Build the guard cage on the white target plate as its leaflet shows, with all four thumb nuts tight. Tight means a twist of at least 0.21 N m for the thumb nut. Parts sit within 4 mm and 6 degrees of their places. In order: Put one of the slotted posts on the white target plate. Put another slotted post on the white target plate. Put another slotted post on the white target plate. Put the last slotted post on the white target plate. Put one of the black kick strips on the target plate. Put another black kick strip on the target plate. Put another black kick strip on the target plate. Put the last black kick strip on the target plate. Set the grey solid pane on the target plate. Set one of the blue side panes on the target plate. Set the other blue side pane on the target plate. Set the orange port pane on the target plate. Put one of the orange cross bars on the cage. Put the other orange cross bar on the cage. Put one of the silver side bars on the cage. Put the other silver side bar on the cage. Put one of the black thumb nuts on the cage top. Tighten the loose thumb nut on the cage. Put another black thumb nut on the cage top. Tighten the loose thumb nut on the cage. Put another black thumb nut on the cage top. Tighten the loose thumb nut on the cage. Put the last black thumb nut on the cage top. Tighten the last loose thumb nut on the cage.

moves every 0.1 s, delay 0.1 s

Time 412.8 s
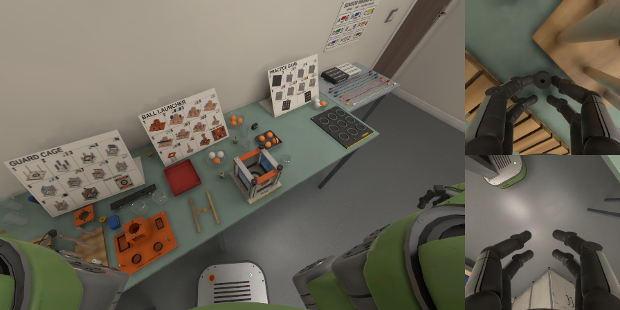C554 R651638289500600500531500595032t518476646i518524647m482524647r482476647e585601260 L328710267500600500596500473023t518519647i518480647m482486646r482513646e399624250

L500491499t500477489i500533483
L500480499t500478490i500531485m500517491r500483491
L501464499t500481492i500528487m500514493r500486493
L501450499t500482493i500526489m500512495r500488495
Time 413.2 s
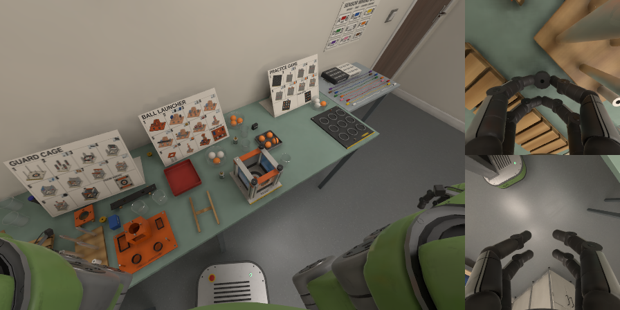C554 R651638289501600500531500595032t518476646i518524647m482524647r482476647e585601260 L328704267500600500596500473020t518517646i518481647m482494642r482505642e401623250

L501442500t500483494i500525490m500511496r500489495
L504441502i500523490m500510495r500490495e504487500
L514449509t500485494i500522491m500509496r500491496
L525463518500499499500t500486495i500520493m500507497r500493497
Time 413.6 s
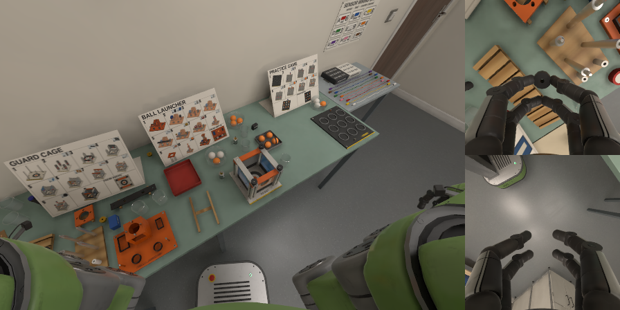C554 R651638289501600500531500595032t518476646i518524647m482524647r482476647e585601260 L329683268499600500596501473020t518517647i518481647m482494643r482505643e404619250

L539478529500497499500t500488495i500518493m500505498r500495498
L549489537500497498500i500517494m500504498r500496498
L554496541500497498500t500489496i500516495m500503499r500497499
L554497542500496499500t500490496i500515495m500502499
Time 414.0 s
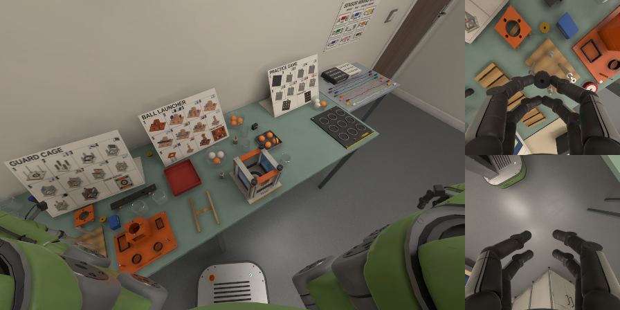C554 R651638289501600500531500595032t518476646i518524647m482524647r482476647e585601260 L347672282499600500597501476021t518517647i518481647m482493643r482506643e416618252

L554498542500497499500r500498499
L553498542500497498500i500514495m500502499
L553498542500497498500t500491497m500502499
L553498543501497499500
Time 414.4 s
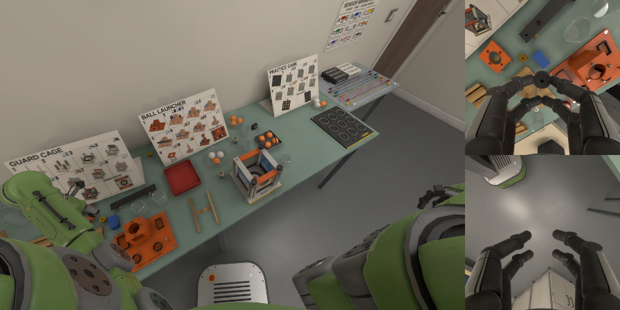C554 R651638289501600500531500595032t518476646i518524647m482524647r482476647e584601260 L367671298499600500598501480021t518517647i518480647m482493643r482506643e430617253

L554498542501497499500e517500505
L555498540500497499500e513503507
L557498538500497498500e512502508
L558498535501498498500
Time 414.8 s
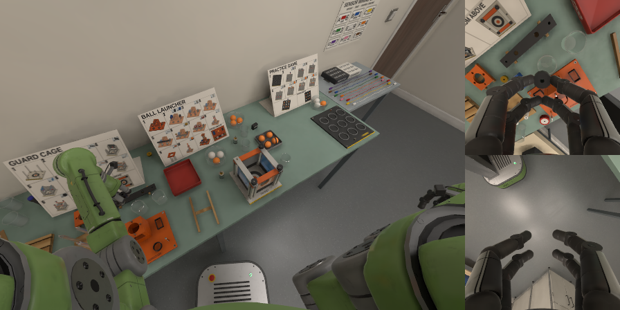C554 R651637289500600500531500595032t518476646i518524647m482524647r482476647e584601260 L394669318499600499599501485021t518518647i518480647m482493643r482506643e437616255

L560498531501498499500e513499507
L562498528500497499500e513501508
L563498526500497499500e512499509
L564498523501497499500e513496510
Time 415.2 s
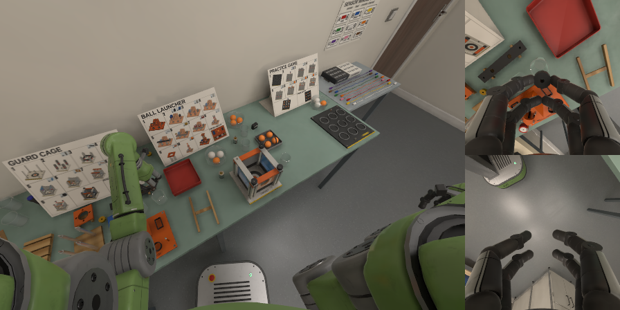C554 R651637289500600500531500595032t518476646i518524647m482524647r482476647e584600260 L420667331499600499599501489021t518518647i518480647m482493643r482506643e443616258

L565498522501497499500e513496511
L564498521501497499500
L564498520500497498500
L565497520500497498500
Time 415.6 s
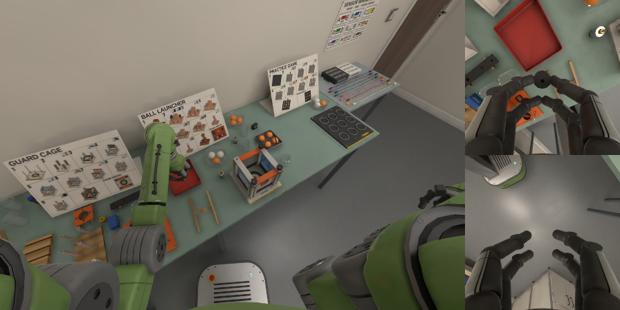C554 R651637289500600500531500595032t518476646i518524647m482524647r482476647e584601260 L448667341499600500600501493021t518518647i518480647m482493643r482506643e449614263

L565497521500497499500
L565497522501497499500
L565497522501497499500
L564497522501497499500
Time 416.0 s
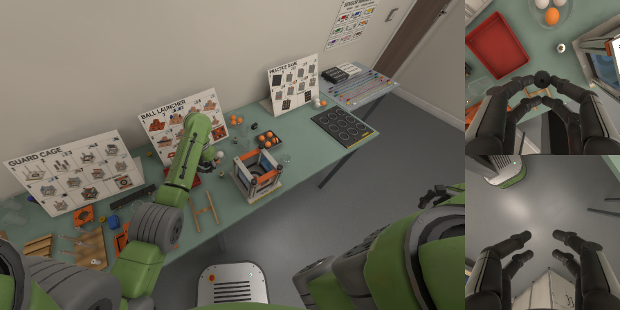C554 R651637289500600500531500595032t518476646i518524647m482524647r482476647e584601260 L476666350499600500600501498021t518518647i518481647m482493643r482506643e457610274

L562497522501497499500
L557498520501497499500
L542502515501497499500
L527505509
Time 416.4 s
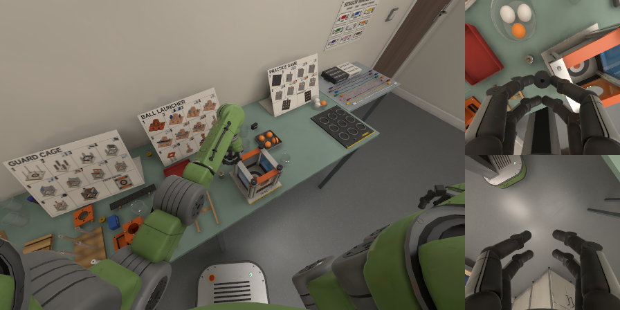C554 R651637289500600500531500595032t518476646i518524647m482524647r482476647e584601259 L501665359499600499600501502021t518518647i518481647m482493643r482506643e470603287

L513504504
Re501499501 Le502508501
L499500498
hold
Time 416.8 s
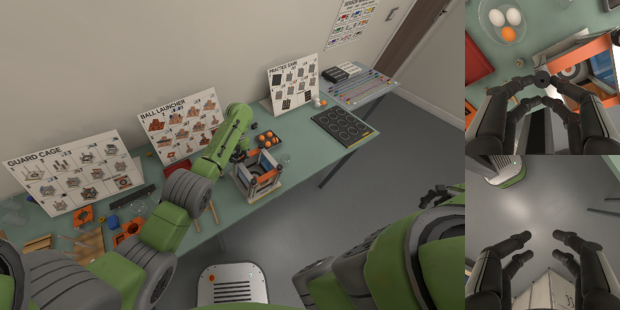C554 R650636289500600500531500595032t518476646i518524647m482524647r482476647e583599259 L506666361499600500600501503021t518518647i518481647m482493643r482506643e474601291

hold
L500500499
L500501498
L500503498
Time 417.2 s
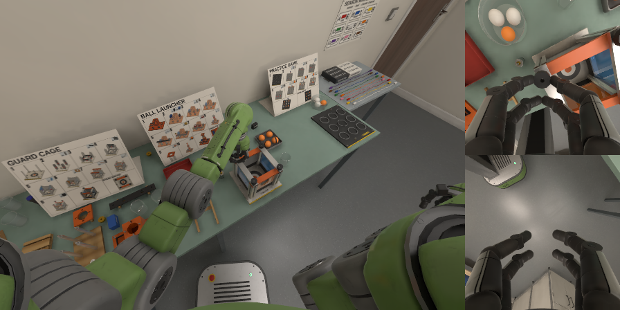C554 R651636289500600500531500595032t518476646i518524647m482524647r482476647e584599259 L506666361500600500600500503021t518518647i518481647m482493643r482506643e474602291

L499503499
L499503499
L499504498
L499504498
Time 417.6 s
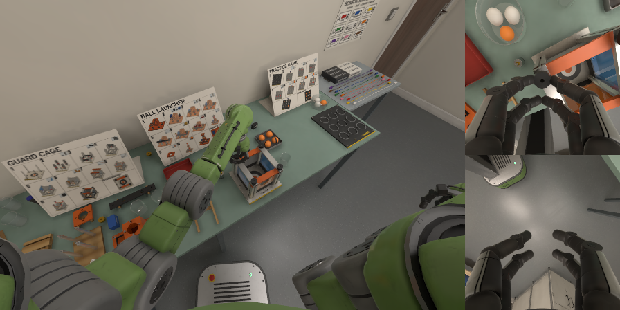C554 R651636289500600500531500595032t518476646i518524647m482524647r482476647e584599259 L506668361500600500600500503021t518518647i518481647m482493643r482506643e474603291

L499504499
L499504499
L499503499
hold
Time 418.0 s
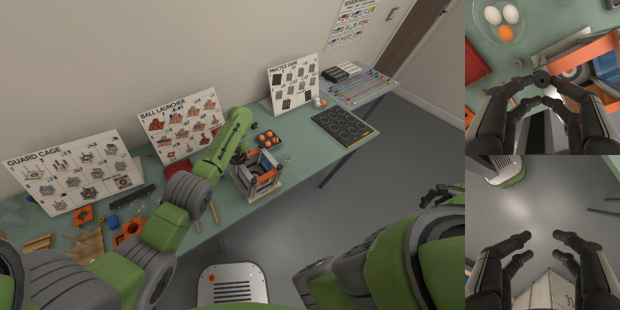C554 R651636289500600500531500595032t518476646i518524647m482524647r482476647e584599259 L506670361500600500600500503021t518518647i518481647m482493643r482506643e474604291

hold
hold
L497501499500511500500
L494501499500524500500
L492501499500539499500
